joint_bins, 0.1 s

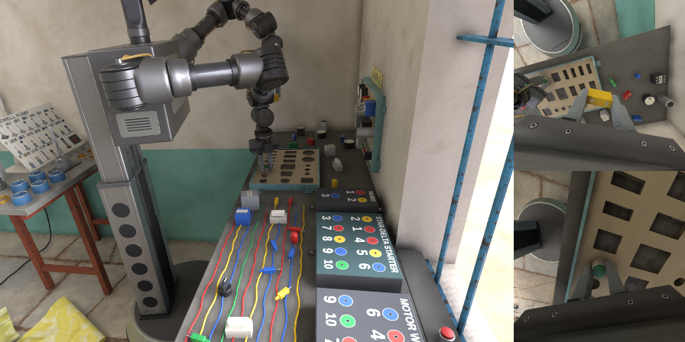R joints 92 -14 -119 92 -61 1 -92, 412 59 37, 0 0 -100, 95 30 0, 24. L joints -48 146 46 116 -60 23 124, 481 290 263, 0 0 -100, 64 77 0, 41. Torso joints 755. Base. Camera 369 -1053 555, 0 90 -43, 100 -4 -8

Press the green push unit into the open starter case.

128 128 128 128 128 128 128 32 128 128 128 128 128 128 128 70 128 128 128 128
